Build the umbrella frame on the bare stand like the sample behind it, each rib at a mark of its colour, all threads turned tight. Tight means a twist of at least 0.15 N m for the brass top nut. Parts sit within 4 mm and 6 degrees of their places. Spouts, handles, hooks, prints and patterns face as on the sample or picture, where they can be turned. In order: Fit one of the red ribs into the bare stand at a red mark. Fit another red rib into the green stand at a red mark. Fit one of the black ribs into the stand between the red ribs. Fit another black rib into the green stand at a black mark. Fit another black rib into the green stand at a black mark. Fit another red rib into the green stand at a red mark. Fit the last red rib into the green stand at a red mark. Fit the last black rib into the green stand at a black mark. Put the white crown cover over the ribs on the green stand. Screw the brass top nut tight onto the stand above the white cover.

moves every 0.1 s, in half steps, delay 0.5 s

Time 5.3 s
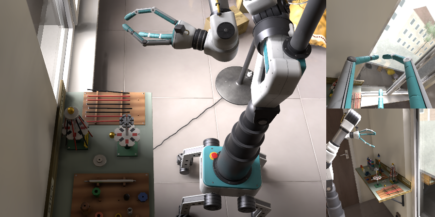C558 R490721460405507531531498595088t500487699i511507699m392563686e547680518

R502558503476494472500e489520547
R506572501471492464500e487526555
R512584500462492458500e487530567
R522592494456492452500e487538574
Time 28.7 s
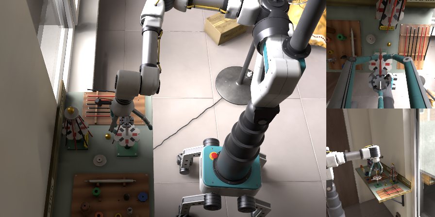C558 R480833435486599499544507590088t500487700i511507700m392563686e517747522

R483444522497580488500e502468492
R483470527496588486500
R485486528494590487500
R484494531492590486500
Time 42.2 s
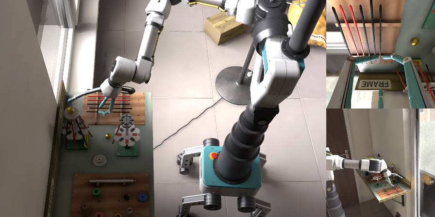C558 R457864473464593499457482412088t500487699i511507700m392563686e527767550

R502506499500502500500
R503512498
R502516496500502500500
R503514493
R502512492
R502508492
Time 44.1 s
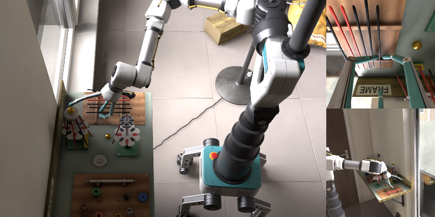C558 R458868472463593499456482412085t500488700i509505700m392563686e526770548

Rt500505499i496496499
Rt500505499i496494498
Ri496493498
Rt500505498i496492497
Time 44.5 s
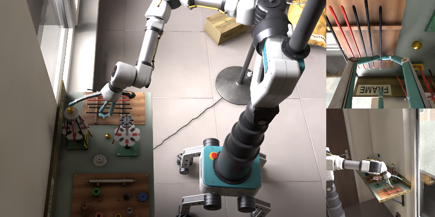C558 R458868472463593499456482412081t500492700i507505700m392563686e526770548

hold
hold
R502490499
R502480499
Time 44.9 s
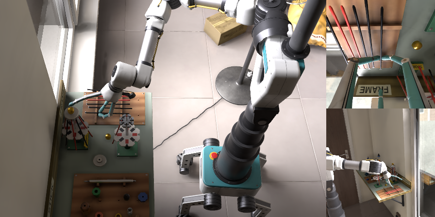C558 R458868472463593499456482412080t500493700i506505700m392563686e526770548

R502452499
R502424499
R502394499501492497500e500438519
R502376499500482496500e503422524
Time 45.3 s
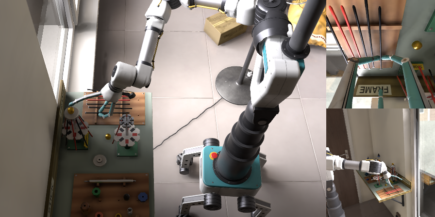C558 R458868472463593499456482412080t500493700i507505700m392563686e526769548

R500366500502462492500e509410530
R499362503503442489500
R497362502505424485500
R497362502507414484500
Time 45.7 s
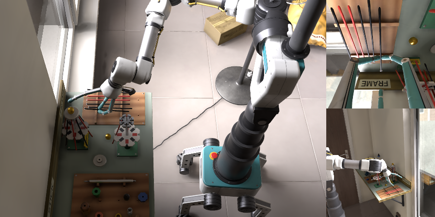C558 R458857472464593499457482412080t500493700i507505700m392563686e526764550

R497364499509410485500
R498370497510408487500
R498392497513408487500
R499422494514408489500e485462457
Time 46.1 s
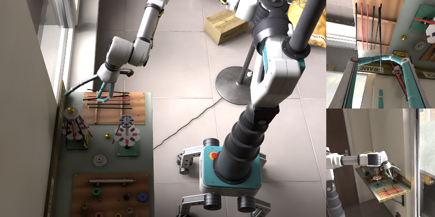C558 R458835472471595490483485403080t500493700i507505700m392563686e528749555

R500454493515408491500
R504476488517408494500
R515490472518408496500
R529496452520408497500e479496440
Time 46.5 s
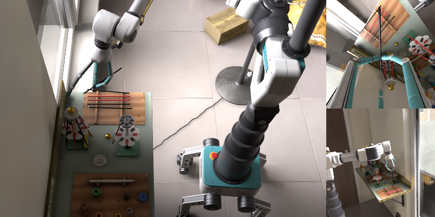C558 R458813472486598484534490406080t500493700i507505700m392563686e528738553

R548498428519408500500e479492435
R560498411518410503500e480492433
R570498403518412506500e484492435
R570498403514416508500e487492440
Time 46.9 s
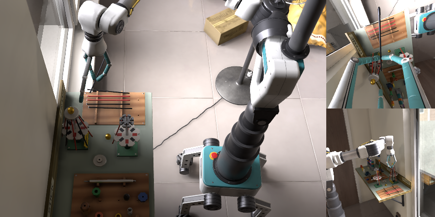C558 R459808471498599489577495436080t500493700i507505700m392563686e525735545

R560500418511430507500e489494448
R545502439509448506500e494494464
R526508463505468504500e495502477
R515514482
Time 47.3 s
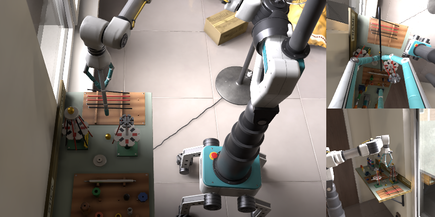C558 R468808458500600500599500484080t500493700i507505700m392563686e521733533

R506514494
hold
R502500499
hold
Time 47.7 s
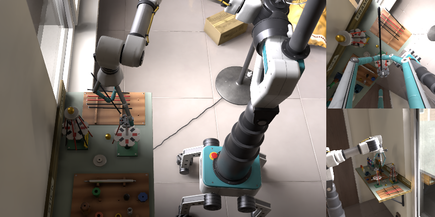C558 R475808447496600505598503519080t500493700i507505700m392563686e520732526

hold
R504502495500494500500
R506506494500488500500
R507510496
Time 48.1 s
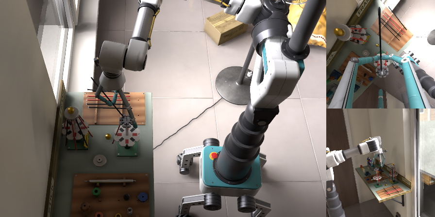C558 R476810447495600505598503522080t500493700i507505700m392563686e519733526

R505508497
R503510498
R502512499
R502516499
R500518500
